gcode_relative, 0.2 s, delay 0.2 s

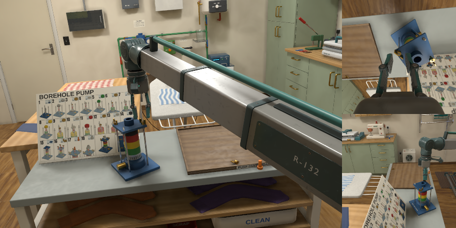R 793 403 225, 0 0 -100, 4 100 0, 31. Camera -205 356 581, 94 -5 -35, -9 -99 -8

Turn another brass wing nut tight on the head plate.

G91 G1 X0.0 Y0.0 Z-6.0 A0.0 B0.0 C0.4 S31.5
